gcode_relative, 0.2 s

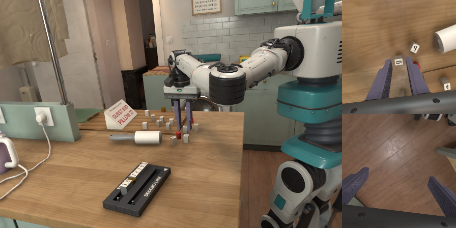R 374 -343 174, 0 0 -100, 0 100 0, 128. L 230 493 70, 0 0 -100, 77 64 0, 30. Base. Camera -518 904 433, 85 -41 -34, -46 -89 -8

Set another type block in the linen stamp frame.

T2 G91 G1 X0.2 Y-1.4 Z-10.9
